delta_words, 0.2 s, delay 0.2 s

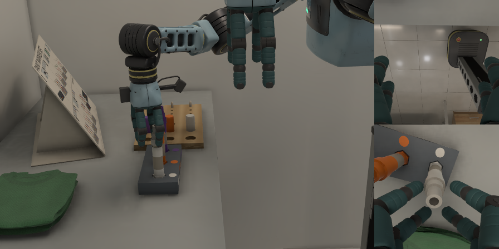R -104 430 1022, 0 100 0, 27 0 -96, 31, tips 19 -23 130, 19 24 131, -19 14 128, -19 -15 129. L 80 183 685, 0 100 0, 2 0 100, 112, tips 19 66 131, 19 -66 131, -19 -66 131, -19 66 131. Base. Camera 560, -2 37 93, 100 4 0

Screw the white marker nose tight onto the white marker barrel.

R right 1 up 10 near 3 ccw 11 open 1t500500501i500501500m500510502r500491502 L right 0 B500500500
